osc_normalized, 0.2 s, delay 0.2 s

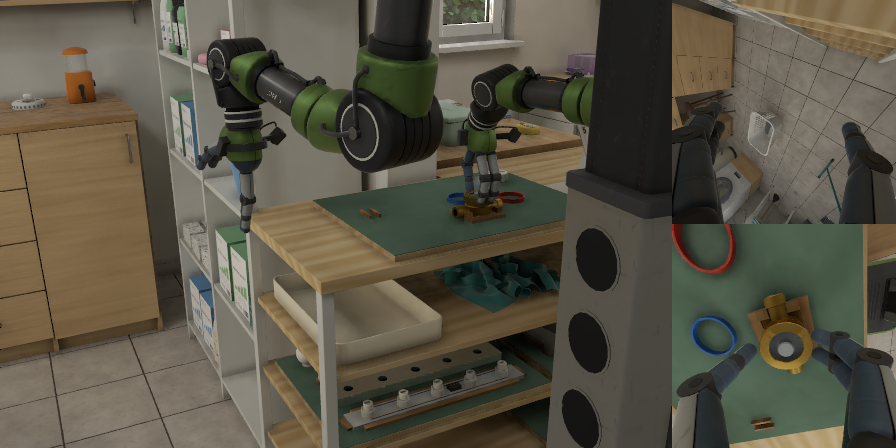R 586 -146 926, 0 0 -100, -100 9 0, 60, tips 0 -39 145, 12 38 147, -12 39 146. L 515 385 1011, 53 19 -83, -78 -26 -56, 126, tips 0 75 145, 12 -74 147, -12 -74 147. Base. Camera -649 565 1360, 90 -29 -34, -32 -95 -3

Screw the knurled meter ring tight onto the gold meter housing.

[-0.004, 0.002, -0.001, -0.001, 0.001, -0.006, 0.18, 0.000, 0.031, 0.000, 0.000, -0.033, 0.000, 0.000, -0.033, 0.000, 0.000, 0.000, 0.000, 0.000, 0.000, 0.000, -1.00, 0.000, 0.000, 0.000, 0.000, 0.000, 0.000, 0.000, 0.000, 0.000, 0.000, 0.000, 0.000]
